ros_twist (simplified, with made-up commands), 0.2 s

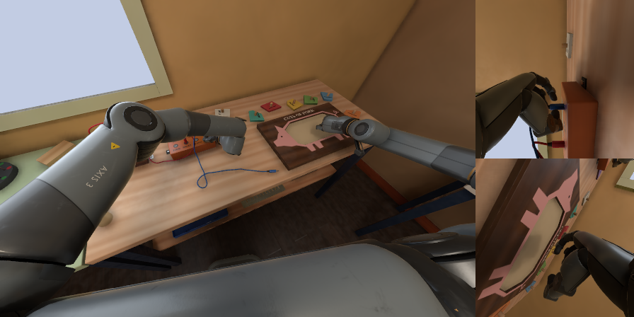R 607 -525 116, 68 -61 -40, 54 79 -28, 28, tips 17 16 108, 27 77 109, 6 44 75, -13 40 66. L 685 60 67, 34 78 -53, -94 21 -29, 9, tips 17 -29 108, 26 -64 109, 6 -44 75, -13 -40 67. Base. Head -9 53. Camera 123 -12 599, 59 -9 -80, -16 -99 0

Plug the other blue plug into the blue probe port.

right_twist: {linear: {x: -0.002, y: -0.002, z: 0.001}, angular: {x: 0.00, y: 0.00, z: 0.00}}
right_gripper: {position: 0.028}
right_thumb: {thumb_x: 0.000, thumb_y: 0.000, thumb_z: 0.000}
right_index: {index_x: 0.000, index_y: 0.000, index_z: 0.000}
right_middle: {middle_x: 0.000, middle_y: 0.000, middle_z: 0.000}
right_ring: {ring_x: 0.000, ring_y: 0.000, ring_z: 0.000}
left_twist: {linear: {x: -0.041, y: -0.070, z: 0.047}, angular: {x: 0.00, y: 0.00, z: 0.00}}
left_gripper: {position: 0.009}
left_thumb: {thumb_x: 0.000, thumb_y: 0.000, thumb_z: 0.000}
left_index: {index_x: 0.000, index_y: 0.000, index_z: 0.000}
left_middle: {middle_x: 0.000, middle_y: 0.000, middle_z: 0.000}
left_ring: {ring_x: 0.000, ring_y: 0.000, ring_z: 0.000}
cmd_vel: {linear: {x: 0.000, y: 0.000}, angular: {z: 0.00}}
head: {pan: 0.00, tilt: 0.00}
